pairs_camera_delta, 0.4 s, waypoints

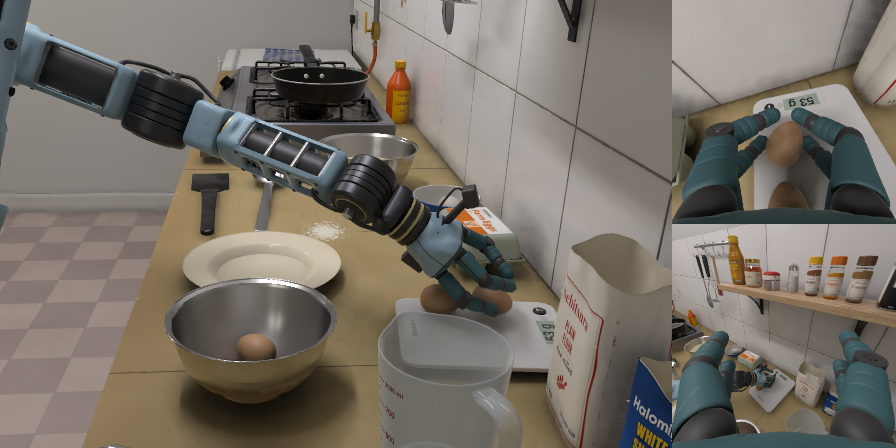R -5 -243 510, 77 -11 63, 64 26 -73, 112, tips 19 -66 131, 19 66 131, -19 66 131, -19 -66 131. L 212 82 919, 81 57 15, -19 48 -86, 10, tips 19 15 128, 19 -11 127, -19 -26 131, -19 27 131. Camera 474, 3 -93 -37

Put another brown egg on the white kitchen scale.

R: position x=+0 y=+0 z=+0 rotation rx=+0.0 ry=+0.0 rz=-0.1 | L: position x=-1 y=+6 z=+2 rotation rx=+0.1 ry=+0.0 rz=+0.0 grip=-1 thumb thumb_x=+0 thumb_y=+1 thumb_z=+0 index index_x=+0 index_y=+0 index_z=+0 middle middle_x=+0 middle_y=+15 middle_z=-4 ring ring_x=+0 ring_y=-16 ring_z=-4
